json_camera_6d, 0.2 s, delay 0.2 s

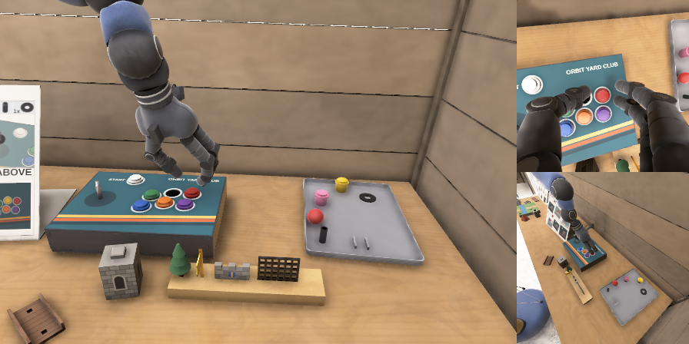R -142 -2 707, 16 68 72, 96 6 -28, 40, tips 0 -32 176, 15 30 178, -15 30 178. Base. Camera 443, 3 -88 -47
{"arm": {"position": [-0.142, -0.002, 0.707], "rotation": [0.230, -0.733, 0.641, 0.959, 0.060, -0.275], "gripper": 0.040, "thumb": [0.000, -0.032, 0.176], "index": [0.015, 0.030, 0.178], "middle": [-0.015, 0.030, 0.178]}, "base": [0.000, 0.000, 0.000]}

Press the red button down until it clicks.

{"arm": {"position": [-0.156, -0.010, 0.718], "rotation": [0.439, -0.702, 0.561, 0.892, 0.269, -0.363], "gripper": 0.041, "thumb": [0.000, -0.032, 0.176], "index": [0.015, 0.030, 0.178], "middle": [-0.015, 0.030, 0.178]}, "base": [0.000, 0.000, 0.000]}
